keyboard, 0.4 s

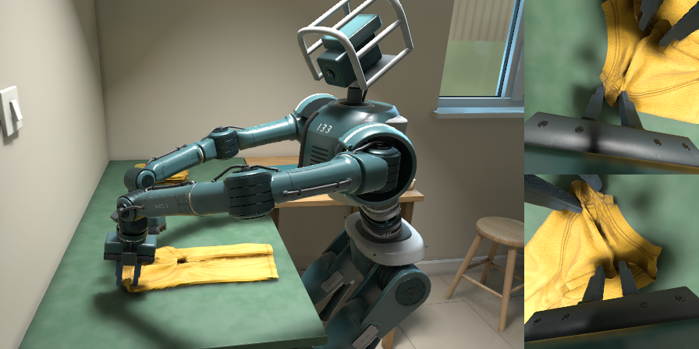R -291 591 1017, 5 99 -15, -97 8 23, 24. L -305 588 906, -18 98 11, 97 15 20, 26. Base. Camera 616, 1 33 95, 100 -3 0

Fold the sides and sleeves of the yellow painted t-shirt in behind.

R> r16 w1 e1 L> a1 r13 s1 j1 z3
